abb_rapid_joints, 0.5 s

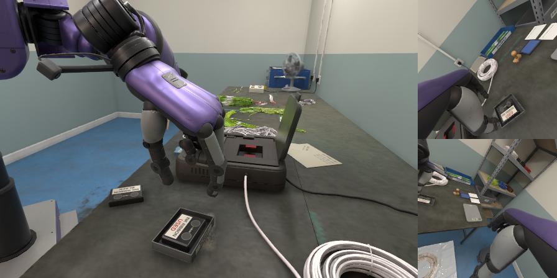R joints 105 16 -84 113 65 -98 94, 663 29 307, 0 0 -100, 100 0 0, 168, tips 26 -18 216, 37 182 218, 7 183 219, -22 184 213, -49 181 180. L joints 60 45 -46 99 29 -104 61, 842 522 129, -8 11 -99, -82 -57 0, 49, tips 26 -30 218, 26 -134 220, 11 -76 130, -17 -70 115, -37 -68 104. Torso joints 403. Camera 1218 329 379, -79 51 -35, 54 84 1
T_ROB_R: MoveAbsJ [104.8,16.0,-84.3,112.9,65.1,-97.9,93.7], vmax, fine, tool0;
T_ROB_R: g_MoveTo 168.0;
T_ROB_R: Set_thumb [26.2,-18.5,216.2];
T_ROB_R: Set_index [36.9,182.3,218.3];
T_ROB_R: Set_middle [6.9,183.1,219.3];
T_ROB_R: Set_ring [-21.9,183.8,212.8];
T_ROB_R: Set_little [-49.1,180.7,180.0];
T_ROB_L: MoveAbsJ [59.8,44.6,-45.7,99.4,28.8,-103.8,61.2], vmax, fine, tool0;
T_ROB_L: g_MoveTo 49.3;
T_ROB_L: Set_thumb [25.9,-29.8,217.9];
T_ROB_L: Set_index [25.8,-134.5,219.8];
T_ROB_L: Set_middle [11.0,-76.2,129.5];
T_ROB_L: Set_ring [-17.2,-70.4,115.3];
T_ROB_L: Set_little [-37.1,-68.3,104.3];
Set_torso [402.7];

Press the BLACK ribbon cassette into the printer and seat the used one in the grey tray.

T_ROB_L: MoveAbsJ [58.9,48.9,-42.8,105.9,34.6,-101.9,58.5], vmax, fine, tool0;
T_ROB_L: g_MoveTo 57.8;
T_ROB_L: Set_thumb [25.9,-23.8,217.9];
T_ROB_L: Set_index [25.8,-139.5,219.8];
T_ROB_L: Set_middle [11.0,-76.3,129.7];
T_ROB_L: Set_ring [-17.0,-71.2,114.7];
T_ROB_L: Set_little [-37.3,-68.4,104.6];
